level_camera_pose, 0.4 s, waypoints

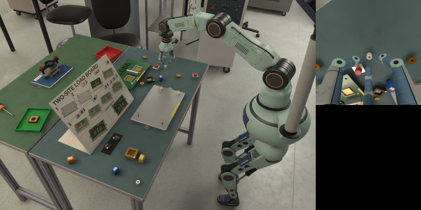R 58 939 1424, 0 100 0, 21 0 -98, 27, tips 0 -22 147, 19 10 147, -18 11 147. Base. Camera 987, 0 68 73, 100 -1 0
R514735606500600500521500402027t500500500i500500500m500500500 B500500500

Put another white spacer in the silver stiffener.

R514738605500600500521500402027t500501500
